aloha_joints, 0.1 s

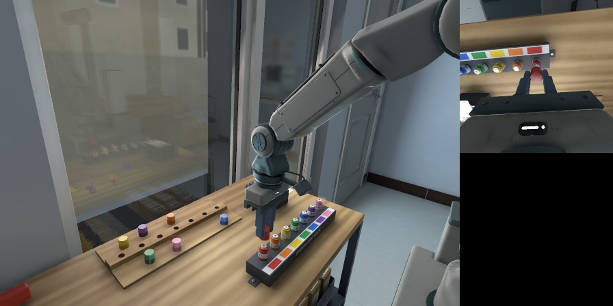R joints 32 25 -52 120 27 47 -10, 166 -399 115, 0 0 -100, 100 0 0, 24. Torso joints 465. Base. Camera 610 -119 485, -70 -63 -33, -67 74 2
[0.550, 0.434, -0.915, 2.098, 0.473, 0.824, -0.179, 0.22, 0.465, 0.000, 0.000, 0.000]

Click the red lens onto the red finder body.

[0.560, 0.447, -0.897, 2.114, 0.494, 0.798, -0.191, 0.13, 0.466, 0.000, 0.000, 0.000]
